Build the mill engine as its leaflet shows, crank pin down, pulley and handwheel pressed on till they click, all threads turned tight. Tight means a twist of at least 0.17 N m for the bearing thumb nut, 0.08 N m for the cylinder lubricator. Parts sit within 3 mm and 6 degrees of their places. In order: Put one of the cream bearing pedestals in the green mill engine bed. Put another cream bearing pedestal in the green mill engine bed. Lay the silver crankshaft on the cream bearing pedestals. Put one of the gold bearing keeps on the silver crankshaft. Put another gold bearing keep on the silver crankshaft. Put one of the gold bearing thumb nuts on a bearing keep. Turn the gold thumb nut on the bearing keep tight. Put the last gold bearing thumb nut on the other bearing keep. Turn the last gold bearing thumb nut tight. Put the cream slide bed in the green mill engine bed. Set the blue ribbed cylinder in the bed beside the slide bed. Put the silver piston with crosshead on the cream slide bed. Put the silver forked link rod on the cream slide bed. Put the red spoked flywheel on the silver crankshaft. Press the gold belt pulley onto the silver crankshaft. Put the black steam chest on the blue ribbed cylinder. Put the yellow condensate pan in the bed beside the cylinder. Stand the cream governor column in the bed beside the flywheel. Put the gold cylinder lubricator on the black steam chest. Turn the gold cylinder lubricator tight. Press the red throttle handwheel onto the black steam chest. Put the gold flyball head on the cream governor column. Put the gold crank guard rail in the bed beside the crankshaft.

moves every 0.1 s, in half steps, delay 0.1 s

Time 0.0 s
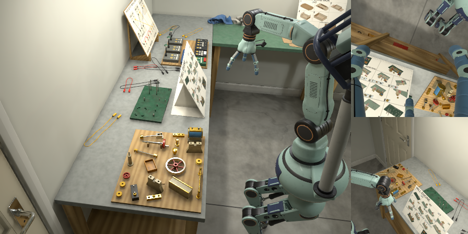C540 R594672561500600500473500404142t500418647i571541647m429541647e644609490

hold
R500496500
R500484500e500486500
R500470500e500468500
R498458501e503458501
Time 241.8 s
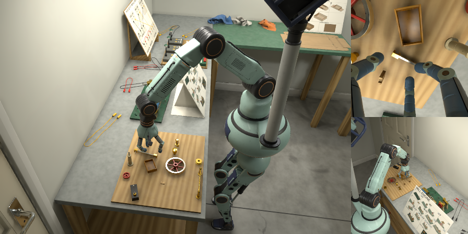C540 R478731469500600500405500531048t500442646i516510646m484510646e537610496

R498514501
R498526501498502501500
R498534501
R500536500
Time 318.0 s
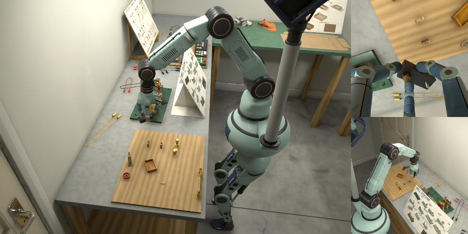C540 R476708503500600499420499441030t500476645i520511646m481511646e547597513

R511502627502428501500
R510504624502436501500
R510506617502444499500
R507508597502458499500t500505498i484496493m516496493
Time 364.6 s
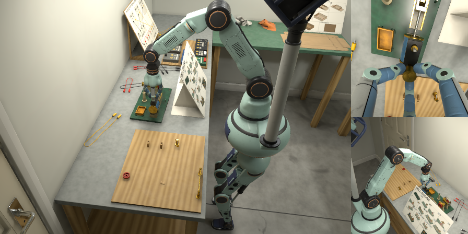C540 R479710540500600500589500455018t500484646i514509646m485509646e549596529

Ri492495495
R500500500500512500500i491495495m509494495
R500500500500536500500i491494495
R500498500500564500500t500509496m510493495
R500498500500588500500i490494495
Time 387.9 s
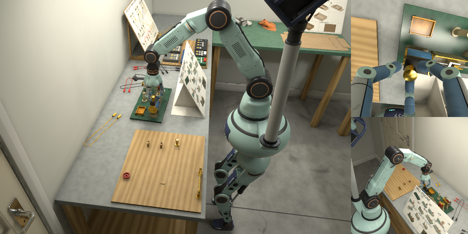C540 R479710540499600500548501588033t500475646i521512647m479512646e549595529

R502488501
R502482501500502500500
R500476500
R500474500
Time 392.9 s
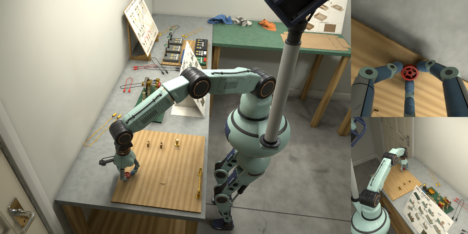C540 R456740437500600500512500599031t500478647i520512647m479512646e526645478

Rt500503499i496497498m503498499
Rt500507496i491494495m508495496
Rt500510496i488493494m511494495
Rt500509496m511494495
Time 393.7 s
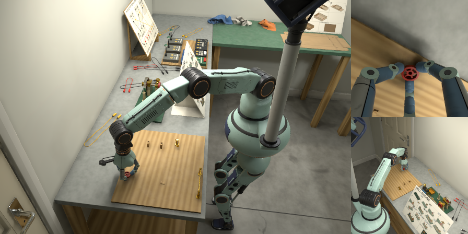C540 R456740437500600500511500599027t500480646i519510646m480512646e526645478

R510464539500494500500
R513460559500490500500t500509496i487494494m513493494
R517454580500484500500
R521452594502480499500
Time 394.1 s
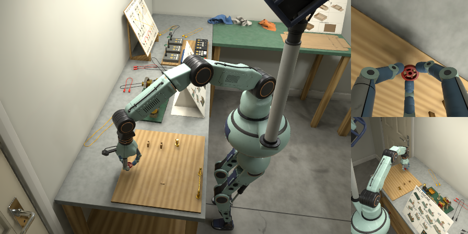C540 R458732447499600499505501600027t500481646i518510646m480511646e527633483

R523450602502476499500i487493494
R523448604501472498500
R522450606501470498500
R522452608501470498500
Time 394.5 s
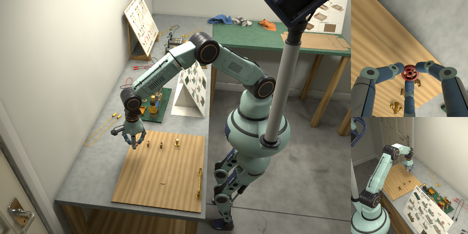C540 R463721469499600499486500599027t500481646i518510646m480511646e533616495

R523452612502468499500
R525454609502466499500
R524458607501466498500
R523458612501466498500
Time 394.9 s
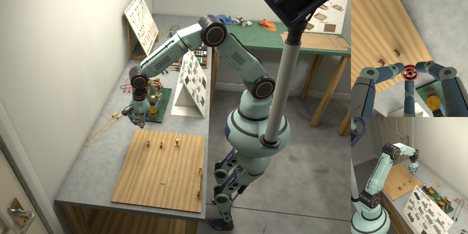C540 R468711493499600499462500592027t500481646i518510646m480512646e540603508

R523462612502468499500
R524464614502468499500
R526468613504468499500
R523474612504472499500i486495494m514493493
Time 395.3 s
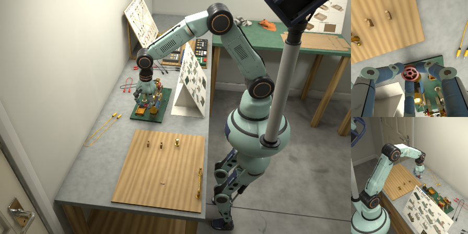C540 R474702518499600499440500580027t500481646i518510646m480512646e548596519

R523482610501476498500
R521490604501478498500
R519502588502484499500
R516512570502488499500
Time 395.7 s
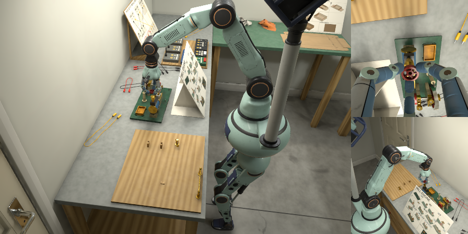C540 R478699541500600500427500568027t500481646i518511646m480511646e553593528

R511520549502492499500
R506522531502494499500
R502514516
hold
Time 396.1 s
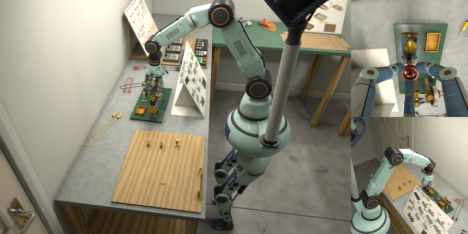C540 R481703551500600500423500563027t500481646i518511646m480511646e552594533

R500500500
hold
R499500498
R501504496
R501508496498500501500
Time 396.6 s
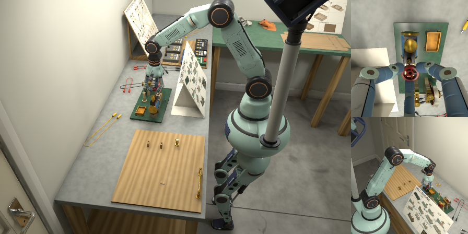C540 R481704551500600501423500563027t500481646i518511646m480511646e552594533

R501510496499500502500
R503510495
hold
R500502500498500501500
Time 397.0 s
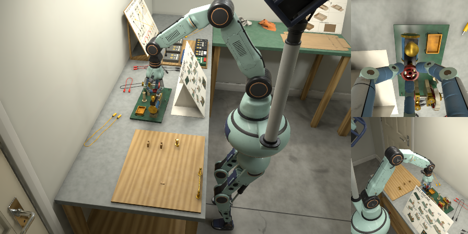C540 R481706550499600500423499563027t500481646i518511646m480511646e552594533

R500504500
R500508500
R500508500
R500510500
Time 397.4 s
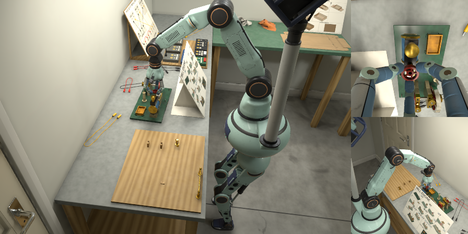C540 R481707550499600499423500563027t500481646i518511646m480511646e551594533

R500510500
R500510500
R500510500
R500508500
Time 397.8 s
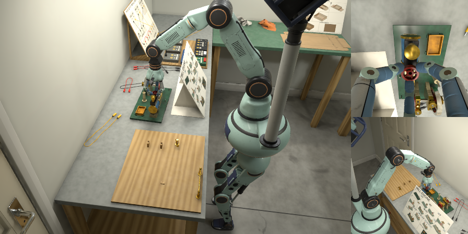C540 R481709550499600499423500563027t500481646i518511646m480511646e550595533

R500506500
hold
R500500500
Rt500508497m514494494
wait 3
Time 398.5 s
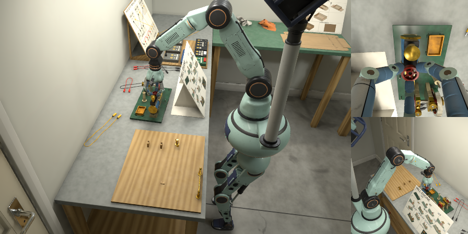C540 R481710550499600499423500563027t500481646i518511646m480512646e550595533

hold
Ri488495495m513495494
Rt500503499i494497498m506497498
Rt500499500i501500500m499500500
Rt500497500i502501500m498501500
Rt500496500i503502500m497502500
hold
Rt500497500m499501500
Rt500497500i501501500m500499500
Ri501501500m500499500
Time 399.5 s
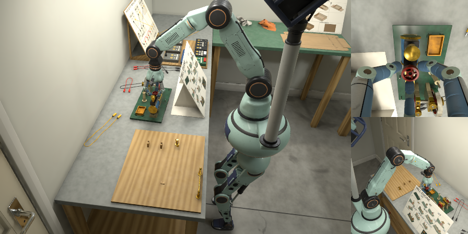C540 R481710550499600499423500563037t500474646i522513647m477513646e550595533

R500498500
R500494500i501500500
R499486502m500500501
R497478505
R499480504
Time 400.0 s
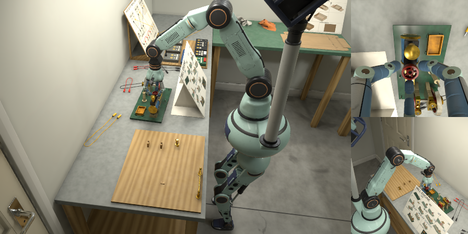C540 R481708550499600499423500563038t500473646i523513647m477513646e550595533

hold
hold
R498500501t500501501i498499500m503499500
Rt500504501i496498500m505497500
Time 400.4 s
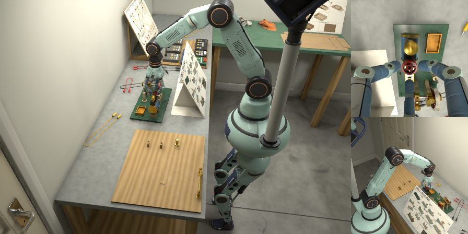C540 R481706550499600499423500563038t500473646i523513647m477513647e551594533

Rt500505500i496498500m505497500
Rt500506500i496497500m505497500
Rt500506500i496497500m505497500
Rt500505500i496497500m505497500
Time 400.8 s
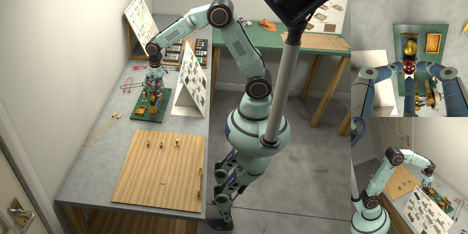C540 R481706551499600499423500563027t500479647i519511647m482510647e551594533

Rt500506500i495498500m505497500
Rt500506500i495498500m505497500
Rt500506500i495498500m505497500
Rt500506500i495497500m506497500
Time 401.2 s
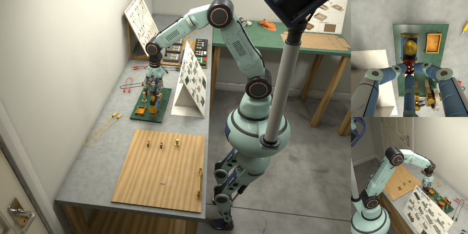C540 R481706551499600499423500563014t500486647i514508647m488507647e551594533

Rt500506500i495497500m506497500
Rt500506499i495497499m506497499
Ri495497499
Ri495497500
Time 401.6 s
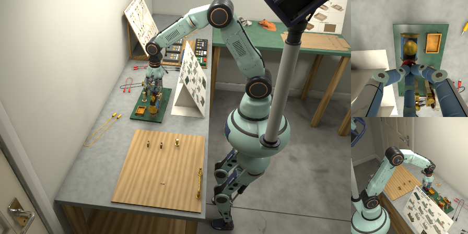C540 R481706551499600499423500563001t500493647i508505647m493504648e551594533

Ri497498498m505497497
Rt500505498i495497497m507495496
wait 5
R500502500
R500506500m506496496
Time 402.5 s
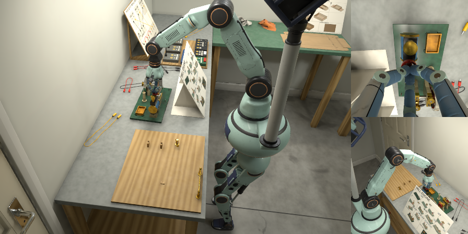C540 R481706551499600499423500563000t500493647i507504647m494504648e551594533

R500510500
R500510500
R500510500t500505497i495497497m507496496
R500514500t500510494i489493493m513492492
